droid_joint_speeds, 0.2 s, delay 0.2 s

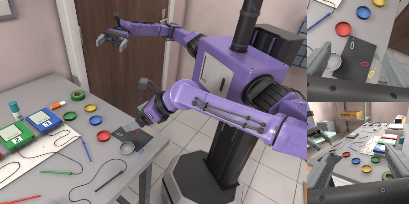R joints 147 94 43 114 -4 -48 116, 507 -262 213, 49 87 -7, 87 -48 12, 94. L joints 131 63 59 131 74 47 17, 488 106 101, 53 -50 -69, -68 -73 0, 94. Torso joints 616. Camera 607 590 534, -28 -75 -59, -95 32 5

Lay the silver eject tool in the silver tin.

[0.00, -0.01, -0.01, -0.02, 0.03, 0.00, -0.02, 0.00, -0.24, -0.34, -0.01, -0.25, -0.17, -0.25, 0.27, 0.43, 0.000]
